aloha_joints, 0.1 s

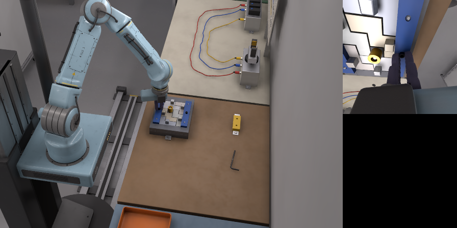R joints -79 41 -54 124 40 49 47, 380 258 914, 0 0 -100, -94 -33 0, 9. Torso joints 530. Base. Camera 611 -1035 2163, -10 71 -70, 99 16 2
[-1.385, 0.723, -0.948, 2.167, 0.699, 0.857, 0.812, 0.13, 0.530, 0.000, 0.000, 0.000]

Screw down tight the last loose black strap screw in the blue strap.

[-1.403, 0.751, -0.989, 2.164, 0.732, 0.891, 0.942, 0.33, 0.530, 0.000, 0.000, 0.000]
